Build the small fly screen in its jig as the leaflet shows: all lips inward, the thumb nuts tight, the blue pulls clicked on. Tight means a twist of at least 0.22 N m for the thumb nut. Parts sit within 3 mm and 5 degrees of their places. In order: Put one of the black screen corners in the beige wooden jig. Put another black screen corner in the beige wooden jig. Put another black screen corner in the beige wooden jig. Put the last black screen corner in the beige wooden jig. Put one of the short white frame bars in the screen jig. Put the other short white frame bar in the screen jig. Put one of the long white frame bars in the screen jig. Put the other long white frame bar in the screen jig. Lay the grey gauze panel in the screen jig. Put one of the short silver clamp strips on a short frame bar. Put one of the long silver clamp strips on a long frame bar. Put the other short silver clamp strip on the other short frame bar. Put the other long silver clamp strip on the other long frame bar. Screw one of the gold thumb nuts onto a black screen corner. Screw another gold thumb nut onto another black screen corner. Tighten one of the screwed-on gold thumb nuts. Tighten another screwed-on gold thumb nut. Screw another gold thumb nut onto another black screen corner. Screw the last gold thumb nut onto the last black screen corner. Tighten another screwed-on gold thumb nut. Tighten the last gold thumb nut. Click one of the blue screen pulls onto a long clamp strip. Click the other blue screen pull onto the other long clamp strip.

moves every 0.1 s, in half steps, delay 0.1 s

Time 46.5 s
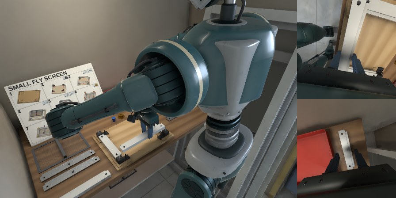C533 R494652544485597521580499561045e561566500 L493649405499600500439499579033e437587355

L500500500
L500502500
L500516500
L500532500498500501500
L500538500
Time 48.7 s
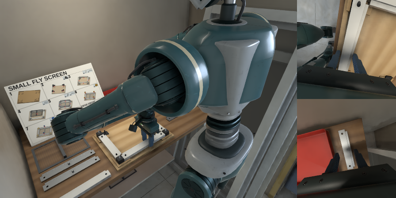C533 R494652544485597521580499560045e561566500 L493658404499600500439500579039e439590354

L435454446500500500506
L410478424
L398496411
L394504408
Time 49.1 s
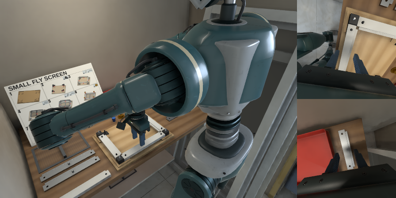C533 R494652544485597521580499560045e561566500 L478650392499600500439499579045e435577330

L394506408
L391504408
L391504408
L391504408
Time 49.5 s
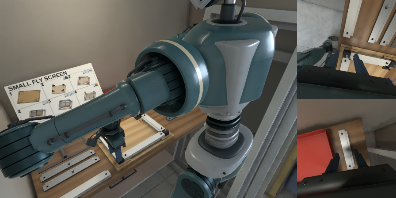C533 R494652544485597521580499560045e561566500 L456651373499600500439500579045e443563304

L402504417
L422504435
L451502459
L477502482
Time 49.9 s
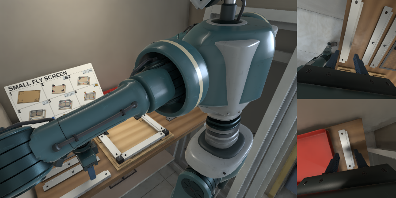C533 R494652544485597521580499560045e561566500 L437652356499600500439500579045e450556295

hold
L500500500
hold
L500514500
